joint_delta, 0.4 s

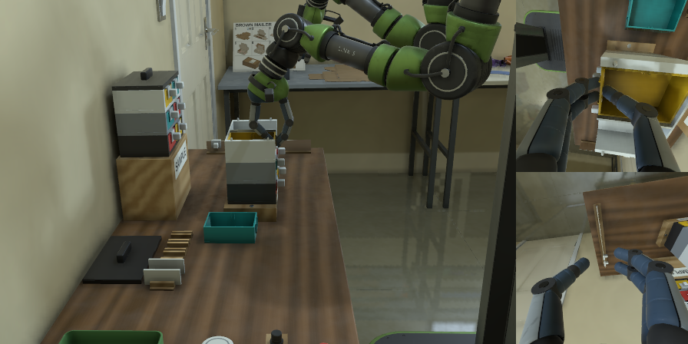R joints 26 -6 130 -30 -94 -120, 406 -426 297, 24 0 -97, 3 100 1, 35, tips 0 -27 146, 12 25 147, -12 25 147. L joints -34 6 97 -19 -75 -148, 481 -9 175, -9 2 -100, 100 -2 -9, 0, tips 0 8 144, 12 -9 146, -12 -9 147. Torso joints 746. Base. Camera 440 1188 542, 6 -94 -35, -100 -6 -3

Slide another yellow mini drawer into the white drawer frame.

R500500501500500500501t500500500i500500500m500500500 L500500502499499500516t500511501i500489500m500489500 B500500500
